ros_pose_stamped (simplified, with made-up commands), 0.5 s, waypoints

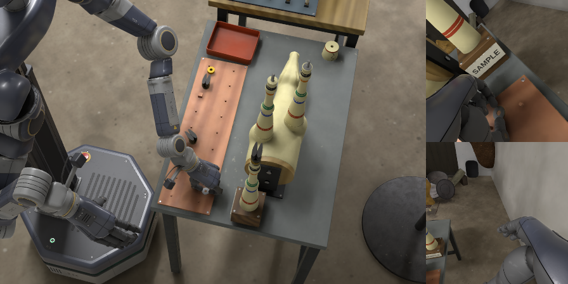R 351 -337 442, 25 43 -87, 87 -50 0, 96, tips 15 -12 123, 21 106 124, 4 106 125, -13 107 122, -28 104 102. L 486 -33 -4, 0 0 -100, -100 7 0, 9, tips 18 -29 107, 18 -62 108, 6 -44 68, -10 -40 61, -21 -39 55. Base. Camera 685 -826 1847, -11 46 -88, 97 25 1
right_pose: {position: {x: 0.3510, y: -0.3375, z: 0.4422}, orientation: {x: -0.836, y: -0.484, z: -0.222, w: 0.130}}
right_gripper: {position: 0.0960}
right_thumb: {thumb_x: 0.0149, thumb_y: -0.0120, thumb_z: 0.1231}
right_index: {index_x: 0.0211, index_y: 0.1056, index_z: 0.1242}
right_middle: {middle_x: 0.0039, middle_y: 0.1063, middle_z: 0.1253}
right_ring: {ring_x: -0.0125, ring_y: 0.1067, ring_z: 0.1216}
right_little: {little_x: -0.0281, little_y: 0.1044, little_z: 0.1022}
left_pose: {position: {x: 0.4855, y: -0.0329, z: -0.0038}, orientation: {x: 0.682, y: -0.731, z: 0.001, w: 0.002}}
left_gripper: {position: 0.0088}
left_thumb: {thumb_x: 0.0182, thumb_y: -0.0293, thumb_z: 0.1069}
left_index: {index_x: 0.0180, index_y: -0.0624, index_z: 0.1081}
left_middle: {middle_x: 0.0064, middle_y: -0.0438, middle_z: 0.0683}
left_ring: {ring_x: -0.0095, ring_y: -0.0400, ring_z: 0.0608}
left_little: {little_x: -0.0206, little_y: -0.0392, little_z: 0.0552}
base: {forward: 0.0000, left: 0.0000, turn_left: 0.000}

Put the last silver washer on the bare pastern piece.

right_pose: {position: {x: 0.3511, y: -0.3374, z: 0.4422}, orientation: {x: -0.836, y: -0.484, z: -0.222, w: 0.129}}
left_pose: {position: {x: 0.4864, y: -0.0313, z: 0.0336}, orientation: {x: 0.682, y: -0.731, z: 0.001, w: 0.002}}
left_gripper: {position: 0.0000}
left_thumb: {thumb_x: 0.0172, thumb_y: -0.0322, thumb_z: 0.1049}
left_index: {index_x: 0.0189, index_y: -0.0566, index_z: 0.1058}
left_middle: {middle_x: 0.0064, middle_y: -0.0438, middle_z: 0.0644}
left_ring: {ring_x: -0.0096, ring_y: -0.0401, ring_z: 0.0585}
left_little: {little_x: -0.0209, little_y: -0.0402, little_z: 0.0525}
